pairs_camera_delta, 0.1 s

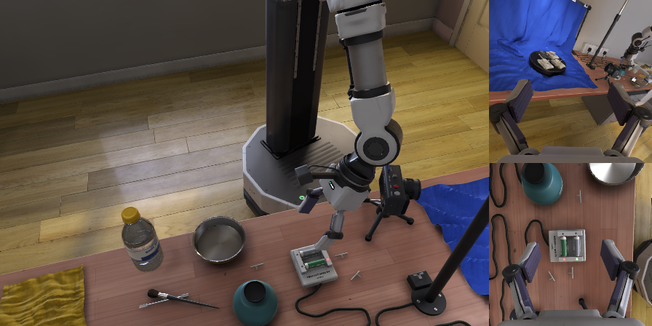R 132 124 767, -40 74 54, -25 -66 71, 80. L 769 -367 1002, -23 76 -61, -93 -35 -7, 96. Camera 1473, -4 -69 -72

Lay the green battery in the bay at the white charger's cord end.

done
